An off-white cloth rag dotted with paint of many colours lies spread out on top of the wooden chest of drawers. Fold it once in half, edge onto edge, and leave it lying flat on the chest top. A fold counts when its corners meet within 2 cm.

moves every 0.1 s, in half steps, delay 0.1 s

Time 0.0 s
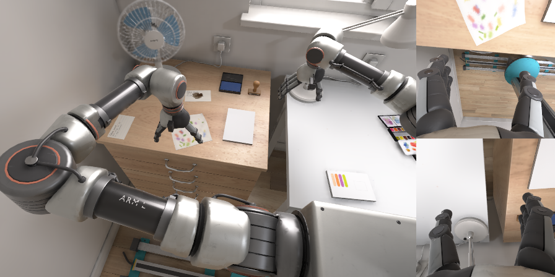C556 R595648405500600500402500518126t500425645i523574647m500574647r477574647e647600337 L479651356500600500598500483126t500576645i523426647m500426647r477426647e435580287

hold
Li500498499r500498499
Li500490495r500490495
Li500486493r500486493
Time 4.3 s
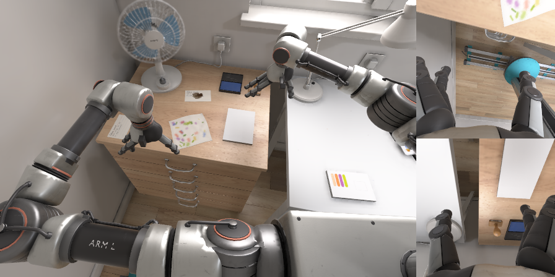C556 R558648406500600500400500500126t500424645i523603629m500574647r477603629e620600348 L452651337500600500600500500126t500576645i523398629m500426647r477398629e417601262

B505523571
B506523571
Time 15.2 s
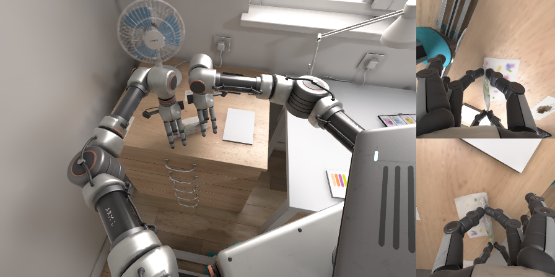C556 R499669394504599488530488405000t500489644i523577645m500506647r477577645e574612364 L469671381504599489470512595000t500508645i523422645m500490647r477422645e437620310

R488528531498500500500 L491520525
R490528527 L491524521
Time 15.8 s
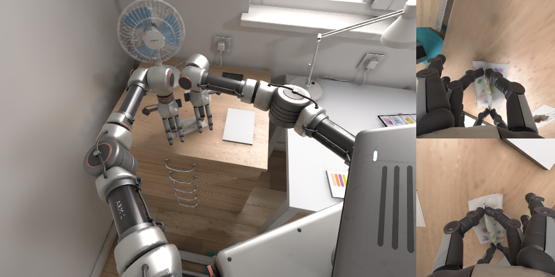C556 R496677401504599487530486406000t500489644i523577645m500506647r477577645e563614357 L467677386505599487470514594000t500508645i523422645m500490647r477422645e443621314

R500508502
hold
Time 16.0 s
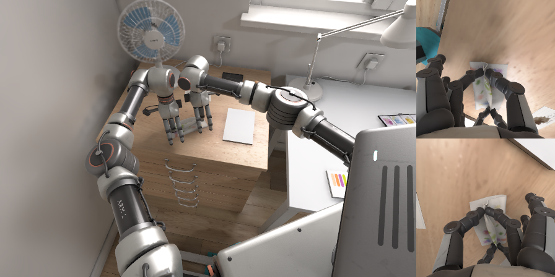C556 R496678401504599486530486406000t500489644i523577645m500506647r477577645e562615356 L467678387504599487470514594000t500508645i523422645m500490647r477422645e443621314

hold
hold
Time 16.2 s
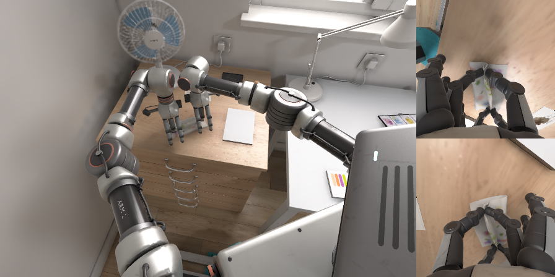C556 R496678401504599487530486406000t500489644i523577645m500506647r477577645e561615356 L467678386504599487470514594000t500508645i523422645m500490647r477422645e443621314

hold
R500498502502500500500t500508497i500503499m500486493r500503499 L500500502502500500500t500490496i500498499m500515493r500498499
R499496504504500501500t500500499i500512494m500498497r500512494 L497498506504500501500t500501498i500488494m500504497r500489494
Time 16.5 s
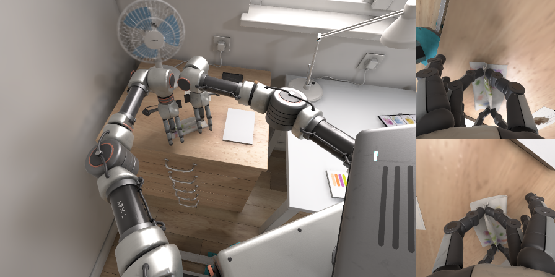C556 R496678401504599487530486406000t500489644i523577645m500506647r477577645e562615357 L467678387504599487470514594000t500508645i523422645m500490647r477422645e443621314

R497494508508500503500t500490500i500515492m500512499r500515492 L496494512508500503500t500513499i500486492m500491499r500486492
R496494514512500504500t500486501i500518489m500517500r500518489 L496492518512500504500t500517500i500482489m500487500r500482489
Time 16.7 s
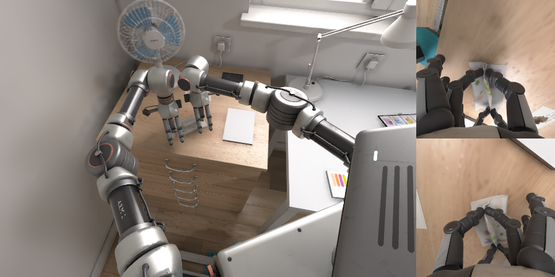C556 R496678402504599489530488405000t500489644i523584642m500506646r477584642e564615358 L467678387504599489470512595000t500509645i523416642m500490646r477417642e442621314

R495496524516500504500t500486501i500515489m500518501r500515489 L492496527516500504500t500517500i500486490m500485500r500484489
R492500529515500506500t500492500i500511492m500510501r500511492 L487500537515500506500t500510500i500489491m500491500r500489491
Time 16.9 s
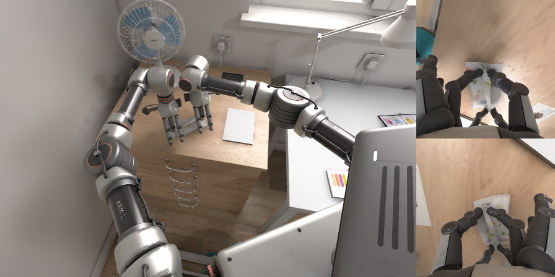C556 R495677405502600496530495405022t500479645i523597634m500519646r477597634e565615359 L466677391502600496470505595023t500521645i523403634m500480646r477403634e442620314

R489506533513500506500t500496500 L484506540513500506500t500504500m500497500
R491510533512500504500 L486510541512500504500
